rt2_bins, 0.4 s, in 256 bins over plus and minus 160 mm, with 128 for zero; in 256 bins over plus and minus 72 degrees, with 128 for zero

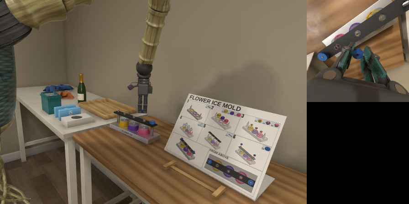R 732 -238 142, 2 1 -100, 87 49 2, 27. Base. Camera -172 -769 451, 86 44 -25, 47 -88 6

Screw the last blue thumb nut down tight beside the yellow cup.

0 124 159 136 128 128 176 215 128 128 128
